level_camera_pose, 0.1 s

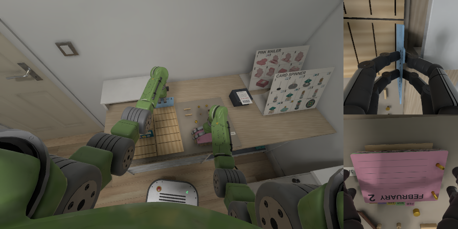R 227 818 340, 0 100 -2, -99 -1 -15, 126, tips 18 -91 136, 18 91 136, -18 90 136, -18 -90 136. L -68 752 569, -1 100 9, -16 -9 98, 0, tips 18 5 146, 18 -7 146, -18 -7 145, -18 5 145. Base. Camera 859, 0 86 51, 100 0 0
R557705335500600498401499485126t500500500i500500500m500500500r500500500 L483688392499600509484491598000t500500500i500500500m500500500r500500500 B500500500

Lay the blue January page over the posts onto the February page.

R556695334500600504401500484126 L487678393499600509484491598000t500479487i500532480m500530482r500470481
